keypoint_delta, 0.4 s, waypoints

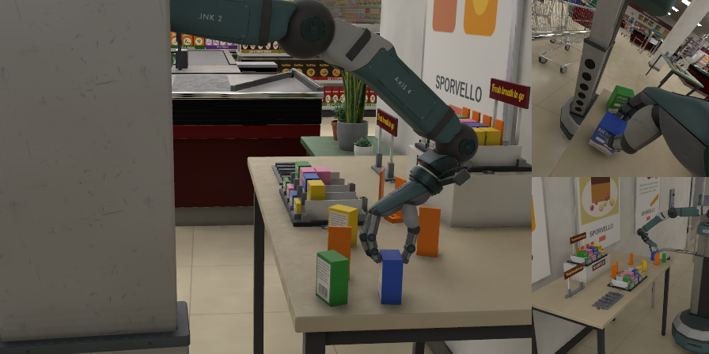R 228 426 1144, -3 97 -25, -100 -1 6, 32, tips 15 23 124, 21 70 126, 4 70 126. Base. Camera 1348, 0 24 97, 100 -1 0

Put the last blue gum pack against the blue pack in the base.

R500434501486500498517501498t501508499i500494499m500498499 B500500500
